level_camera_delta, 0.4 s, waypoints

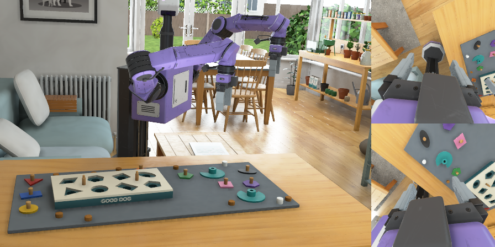R 165 383 1703, 0 100 0, -35 0 -94, 94. L 407 291 2001, 0 100 0, -35 0 -94, 94. Base. Camera 658, 1 26 96, 100 -5 0

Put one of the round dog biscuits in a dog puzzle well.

R502521478500500500456 L500500500 B500500500
